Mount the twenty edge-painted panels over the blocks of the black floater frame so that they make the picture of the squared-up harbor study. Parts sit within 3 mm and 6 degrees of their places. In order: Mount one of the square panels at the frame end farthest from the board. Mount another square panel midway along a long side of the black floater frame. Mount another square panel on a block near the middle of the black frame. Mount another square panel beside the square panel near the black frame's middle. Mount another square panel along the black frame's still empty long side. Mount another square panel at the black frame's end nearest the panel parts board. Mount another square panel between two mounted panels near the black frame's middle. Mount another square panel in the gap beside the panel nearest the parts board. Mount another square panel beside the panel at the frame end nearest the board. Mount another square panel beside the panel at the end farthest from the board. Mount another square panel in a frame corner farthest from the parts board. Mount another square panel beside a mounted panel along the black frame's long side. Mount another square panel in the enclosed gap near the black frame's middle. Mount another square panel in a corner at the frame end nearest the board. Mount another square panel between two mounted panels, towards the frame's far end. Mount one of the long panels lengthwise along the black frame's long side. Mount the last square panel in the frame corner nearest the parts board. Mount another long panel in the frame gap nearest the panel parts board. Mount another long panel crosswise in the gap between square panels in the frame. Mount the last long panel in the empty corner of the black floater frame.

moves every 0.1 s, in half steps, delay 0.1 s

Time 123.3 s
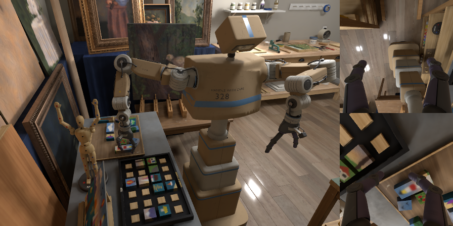C531 R439708500500600499405500532053t500465646i500534647e445588527 L632657443500600500403500474126t500575646i500426647e670578478

R448498574510474498500e490460401
R445498578509474500500e490482381
R441498584509472500500e492516396
R431500595511470500500e492550420
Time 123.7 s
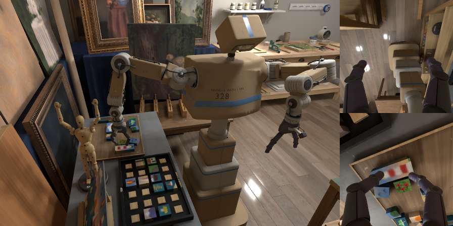C531 R428708516501600507401500514053t500465646i500534647e443585506 L632657443500600500403500474126t500575646i500426647e670578478

R431502591511472500500e493568446
R443504568507476501500e496584453
R454504554505480502500
R461506549505484502500
